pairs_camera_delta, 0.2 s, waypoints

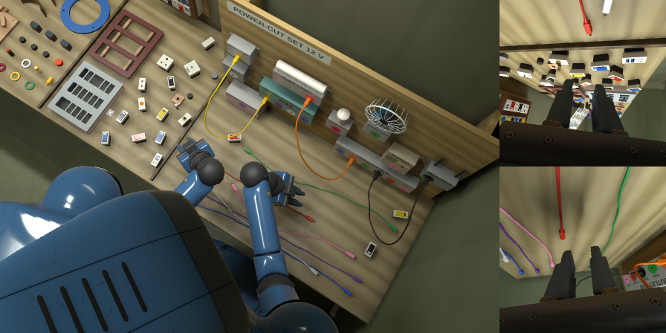R 149 98 1467, 62 34 71, 26 -94 22, 24. L -197 -65 1471, -41 -35 84, -81 57 -15, 28. Base. Camera 1530, -1 -27 -96

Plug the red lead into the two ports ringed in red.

R: position x=+18 y=+25 z=+10 rotation rx=-1.4 ry=+2.5 rz=+7.8 | L: position x=+3 y=+5 z=+42 rotation rx=-0.1 ry=-2.6 rz=-8.9 | base forward=+0 left=+0 turn_left=+0.0
